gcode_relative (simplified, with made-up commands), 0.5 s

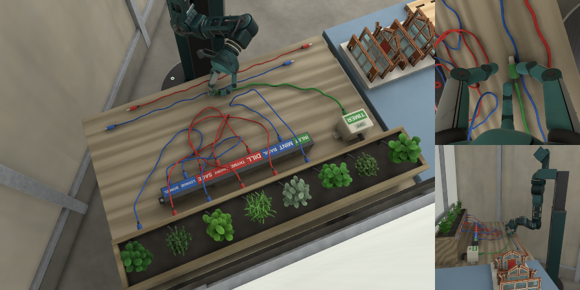R 324 111 29, 46 -29 -84, -71 45 -55, 36, tips 0 -26 152, 22 13 153, -23 13 153. Base. Camera 938 197 1057, -36 -6 -93, -6 100 -4

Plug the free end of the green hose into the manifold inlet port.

G91 G1 X29.1 Y7.1 Z-3.7 A0.0 B0.0 C0.0 S35.6
